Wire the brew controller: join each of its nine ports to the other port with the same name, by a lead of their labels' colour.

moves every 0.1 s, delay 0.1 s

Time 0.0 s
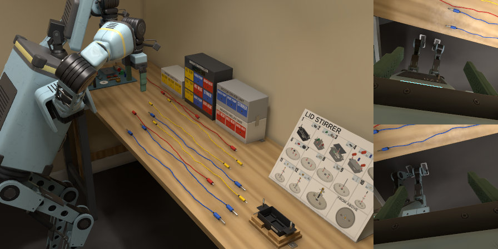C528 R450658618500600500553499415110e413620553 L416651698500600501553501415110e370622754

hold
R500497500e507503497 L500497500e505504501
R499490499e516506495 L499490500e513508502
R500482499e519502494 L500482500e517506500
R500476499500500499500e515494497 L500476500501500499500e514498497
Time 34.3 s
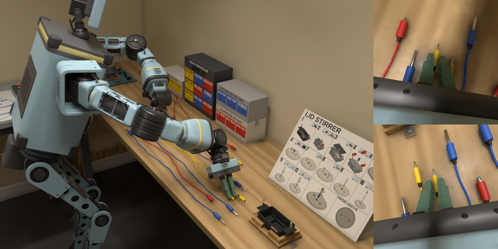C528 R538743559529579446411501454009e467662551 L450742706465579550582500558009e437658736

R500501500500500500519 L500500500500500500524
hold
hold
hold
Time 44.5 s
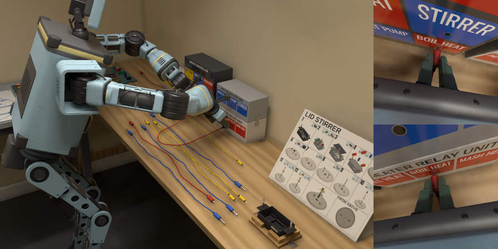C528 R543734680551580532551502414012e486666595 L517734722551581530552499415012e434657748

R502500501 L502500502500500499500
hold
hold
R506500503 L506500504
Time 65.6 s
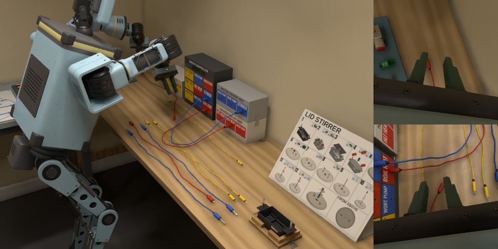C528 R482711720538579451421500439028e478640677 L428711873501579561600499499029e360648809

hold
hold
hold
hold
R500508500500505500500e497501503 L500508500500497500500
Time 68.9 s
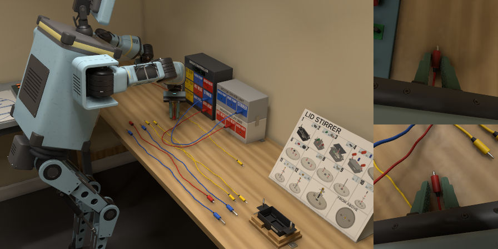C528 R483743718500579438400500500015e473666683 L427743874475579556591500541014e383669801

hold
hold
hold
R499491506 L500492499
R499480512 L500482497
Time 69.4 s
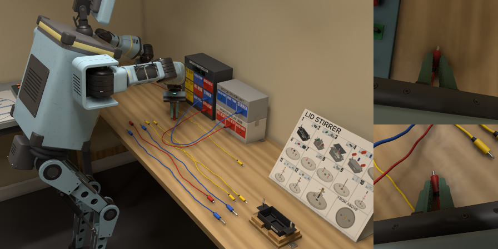C528 R483743718500579438400500500012e473666683 L427742874475579556591500540012e383669801

R500467513501499500500 L497472493
R500459510501497500500 L493468489499502500500
R501452506502492500500 L492460486497506499500
R502452502504487501500 L493457482496509499500
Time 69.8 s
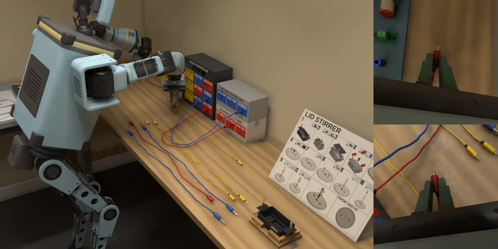C528 R483728723502580439400500496012e472659685 L425730870477579556592500538012e376660805

R509460492504483501500 L498462474496509499500
R517472482504482501500e521465473 L504472466496509499500
R524479475503481501500e522468467 L510478460497508499500
R527482472502481501500 L512480457497507500500
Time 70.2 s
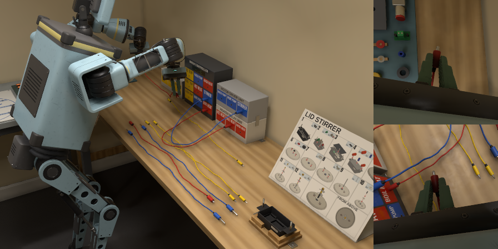C528 R488712719516583447404500471012e479643677 L425715858486583554597500525012e362649809

R528483471502481501500 L512481456497507500500
R528485470502481501500 L512483456497507500500e499489499
R529485469502481501500 L513483455497507500500e502487498
R529485469502482501500 L514484453497507500500e505487498
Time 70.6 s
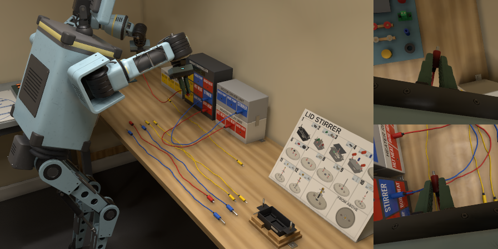C528 R500705706529585456417500444012e488633660 L430707839492585552599500515012e359643808

R530484469502482501500 L514483453498507500500
R530486468502481502500e509486452 L513485454498507500500
R530486468501481502500 L514484454497507500500
R530487468501481501500 L514485453497506500500
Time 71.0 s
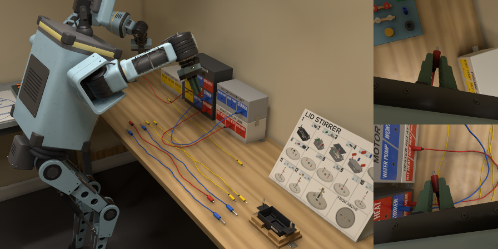C528 R513699692538587468436500423012e493626639 L436700818498587550600500504012e362638807

R530487467501481501500 L514485453498506500500
R531486467501481502500 L514485453498507500500
R531487467501481502500 L514485453498507500500
R530487467501481502500 L514486453498506500500e525485487
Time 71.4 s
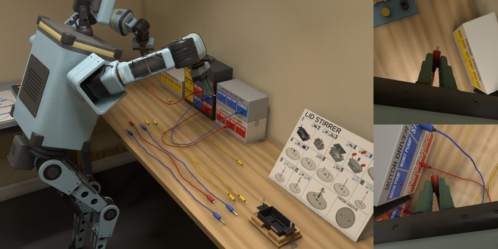C528 R526693678543589481460500408012e494625616 L442693798503588547600500494012e369634804

R531487467501481502500e494515450 L515486452498506501500e526485486
R531487467501481501500 L515485452497507501500e526488485
R531488467500481501500 L515486453497507500500
R530487469500481501500 L514486455498506500500
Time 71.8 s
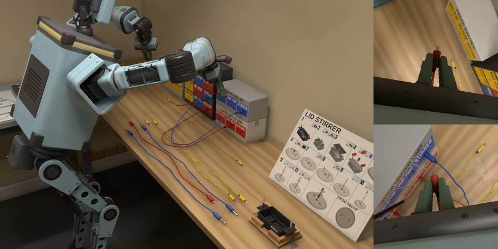C528 R539687663544590495488500401012e492630595 L449687777507590544599500484012e381629798

R526489472500483502500 L512489460498505501500
R521491477500486501500 L510490467499504500500
R512495487 L506494481499502500500
R504498496500498500500
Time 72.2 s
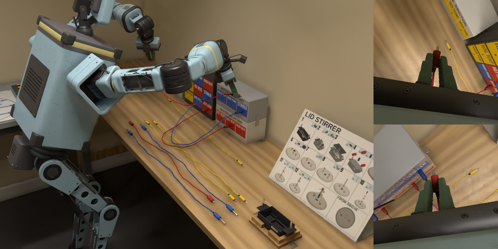C528 R550683651542591505510501401012e488635583 L453682761510590542597500477012e391625791

hold
hold
hold
R500501500
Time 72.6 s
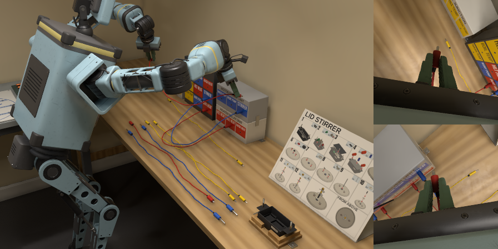C528 R550683651541591505511500401012e488635582 L454682760509591541597500477012e392625790

hold
hold
B499499497
B496497484
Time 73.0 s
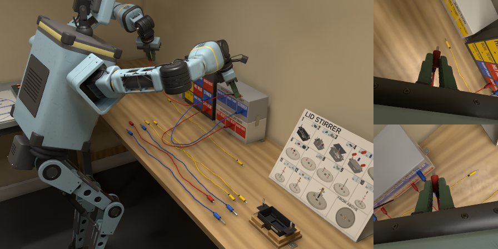C528 R550683651541591505511500401012e488635582 L454682760509591541597500477012e392625790

B491494467
B486492452
B485491448
R499499499500499500500 B486492453
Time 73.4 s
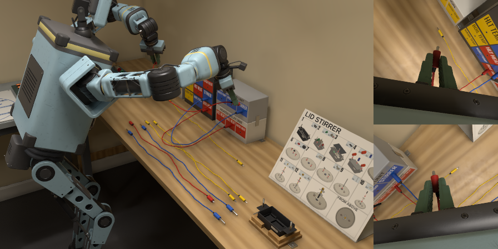C528 R545683627542591500500500400012e478635569 L461682746514591540594500467012e401625784

B491494468
B497497487
hold
hold
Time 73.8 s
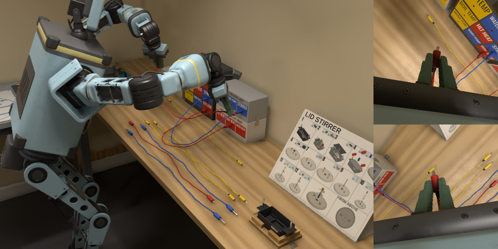C528 R540683610542591498493501400012e466635553 L465682735517591539591500460012e411625776

hold
hold
hold
hold
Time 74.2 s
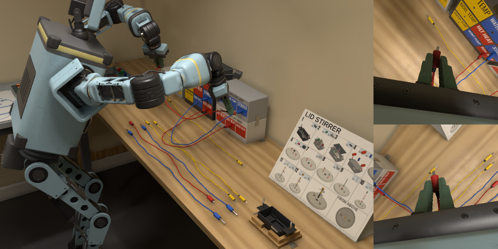C528 R540683611542591497493500400012e467635554 L465682735517591538592500460012e410625776

hold
hold
hold
hold
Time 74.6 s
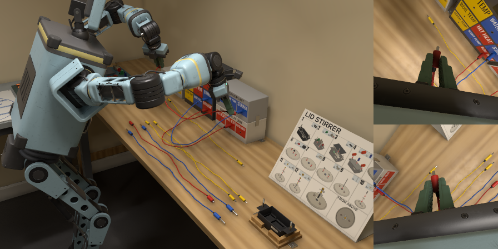C528 R540683611542591497493500400012e466635554 L466682735517591538592500460012e410625776

hold
hold
hold
hold
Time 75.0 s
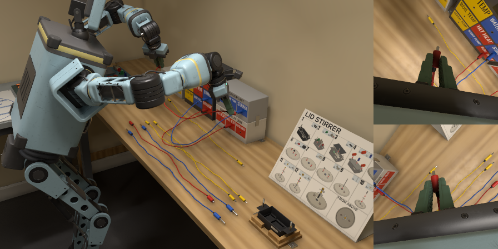C528 R540683611542591497493500400012e466635554 L466682735517591538592500460012e410625776

hold
hold
hold
R497501511505496498500 L508500493501505499500
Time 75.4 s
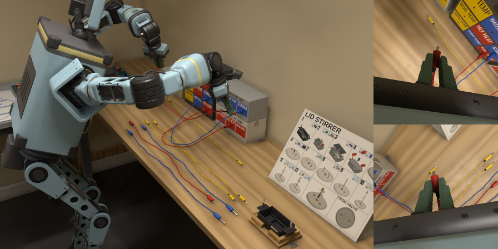C528 R540683611542591497493500400012e466635554 L466682735517591538592500460012e410625776

R495502522510491497500 L517501486502509499500
R494503527513489497500 L523501481503511499500
R494503528515488497500 L525501480503513498500
R494504528515488497500 L526502480503514497500
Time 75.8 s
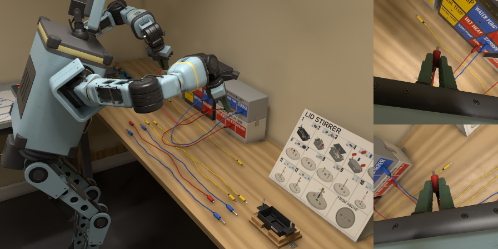C528 R538684620544588516506515401012e465637552 L473682729523589539585501448012e415625772

R494505526515488498500 L526502481503513497500
R494508525516488499500 L528503482503513497500
R495510522516488499500 L529503482503513497500
R496514518516488500500 L531503483503514497500
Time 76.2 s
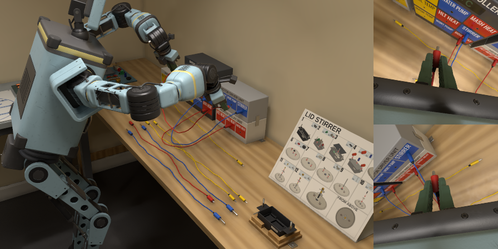C528 R536687631541580543524537410012e464643549 L485684721534586537573500432012e421627764

R497518511516489501500 L533504486503514496500
R501529499516491501500 L537507492503512496500
R505535489515492501500 L538509496503511495500
R506529490509495501500 L527510499502507496500
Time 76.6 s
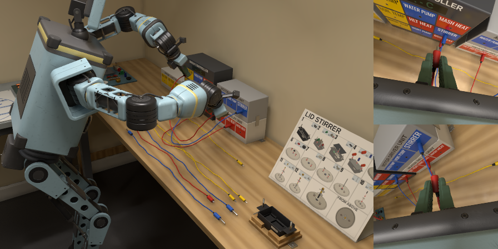C528 R535697634532568566536556426012e462650546 L500686716545583533559501419012e426630758

R504517497504498500500 L514508501501503498500
R502510503502499500500 L508507503500502499500
R502510503502499500500e503512503 L507508503
R503511503502499500500e501521502 L508508502500501499500
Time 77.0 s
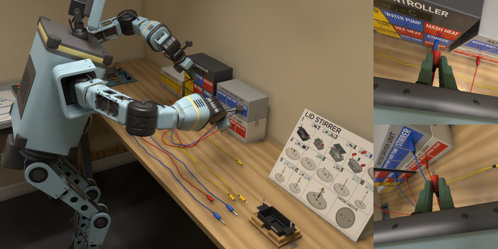C528 R537705632529563572538562431012e462654546 L507690716550581532554500416012e428633756

R503512502502499500500e500526502 L508507501501502499500
R503511502502499500500e500527503 L508507501
R502511503502499500500e499530504 L507508501500501500500
R506515508e504528510 L508511502500501499500
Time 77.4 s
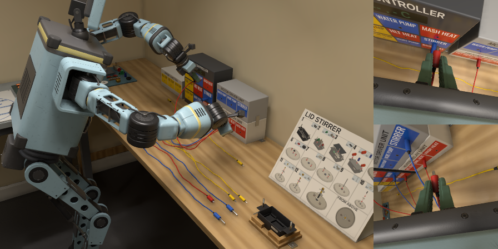C528 R538710634527561574539564434012e462665547 L510693717551580531552500415012e429636755

R511524523e513526521 L508518504
R514531537e520524531 L508522505
R515533543 L507518504
R515531541500501500500 L505511503
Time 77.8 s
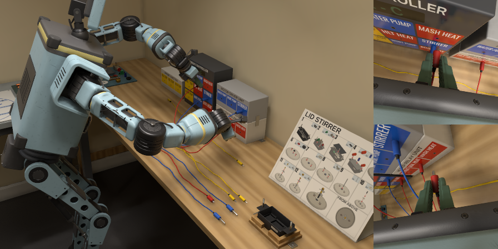C528 R543721645527560575540564434012e466676555 L514701718552580531552500414012e430640754

R513528536 L502508502
R511522529500500500500e509522532 L501505501
R508517522e503527528 L501504501
R505513514e499523520
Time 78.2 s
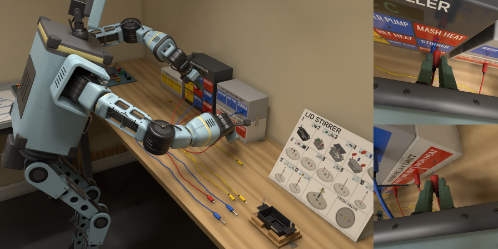C528 R548732659527560575539564434012e473686570 L515704719552580531551500414012e431642754

R503506506e498512510
hold
hold
hold
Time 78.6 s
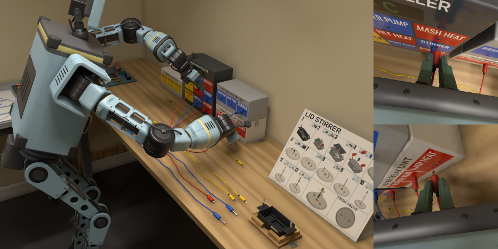C528 R549735662527560575539564434012e473692576 L515704719552580531551500414012e431643754

hold
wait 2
R501499502e497510506 L502500502499500501500
R502500501e493520511 L504500504499500502500
Re494516508
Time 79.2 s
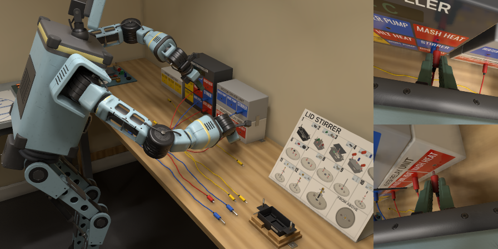C528 R549735663527560575540564434012e472693577 L515704720551580530552500414012e431643754

hold
hold
hold
R500500499
R499500497 L500500499500501500500 B501499502
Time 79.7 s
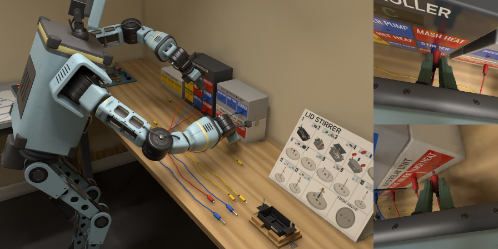C528 R549735662527560575539564434012e471697579 L516704720550581530551500414012e431643754

R497500494500501500500 L500500496 B502497505
R496500492500502501500 L500500494500502500500 B502495509
R495501488500503501500 L500500491500503500500 B503493513
R493500486500503500500 L499500489500503500500 B505492516
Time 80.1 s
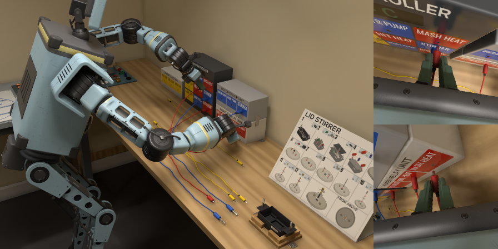C528 R549735662527561575539564434012e472697577 L516704720550581530551500414012e431643753

R492500483500503500500 L499500487500503500500 B506491518
R492500482500504500500 L500501487500504500500 B506489519
R490501481500504500500 L499500486500505500500 B506488521
R490501481501504500500 L499499485500505500500 B506488522
